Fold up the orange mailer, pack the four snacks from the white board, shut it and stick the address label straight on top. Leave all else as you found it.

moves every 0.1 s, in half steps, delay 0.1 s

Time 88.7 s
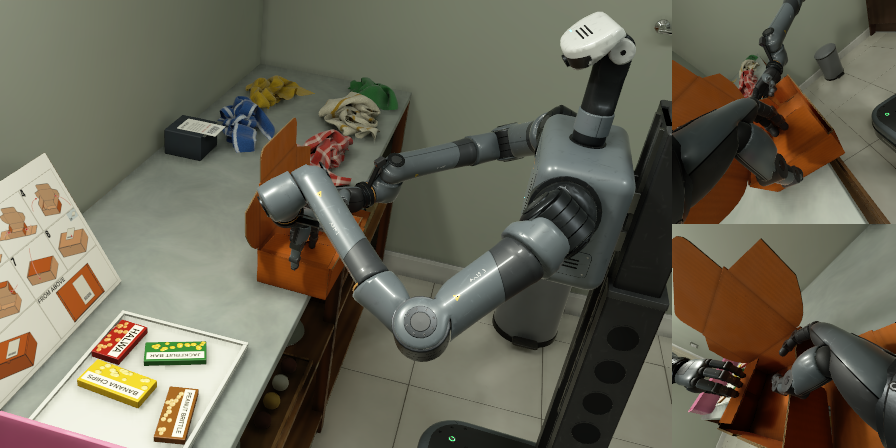C531 R517714616473507404405513528068t519533622i527582624m506653601r478644596e635686685 L506712568502600507472507404063t517493624i527413625m506413624r484413621e557688486

R502516501t496497500 L498534504492500502500m500500501
Rt495497500 L498532499
R502516501496502498500t493497500 L496520498
Rt492497500 L497510501497500501500
Rt491497500 L497504501
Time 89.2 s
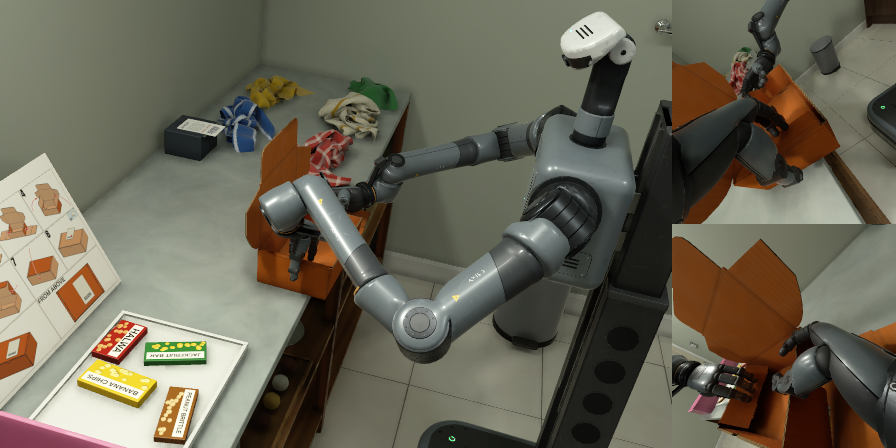C531 R517714616472507404405513529067t519533622i527582624m506653601r478644596e635686685 L506719569501600503471503404063t517493624i527414625m506413625r484413621e557690486

hold
Lm500501500
hold
R505518498497500494500t501495501 L496508498t500495500r500504499
R508522498495500488500t503494501 L497522494497500501500m500500499
